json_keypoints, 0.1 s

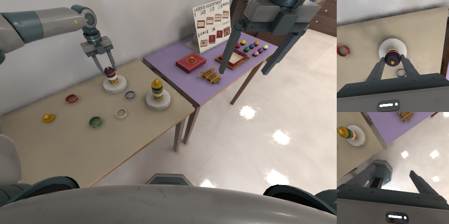R 470 -228 319, 0 0 -100, 0 -100 0, 128. L 712 365 113, 0 0 -100, 65 -76 0, 58. Base. Camera 127 3 569, 56 2 -83, 3 -100 0
{"right": {"points": [470.4, -228.2, 438.5, 470.1, -154.2, 318.6, 470.0, -302.2, 318.5]}, "left": {"points": [712.1, 364.3, 233.1, 737.0, 334.8, 113.0, 686.6, 394.4, 113.3]}, "base": [0.0, 0.0, 0.000]}

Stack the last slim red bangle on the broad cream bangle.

{"right": {"points": [470.1, -228.3, 438.6, 469.9, -154.3, 318.6, 469.9, -302.3, 318.6]}, "left": {"points": [711.7, 364.6, 217.0, 733.1, 339.8, 97.0, 690.7, 389.8, 97.0]}, "base": [-0.2, 0.0, 0.000]}
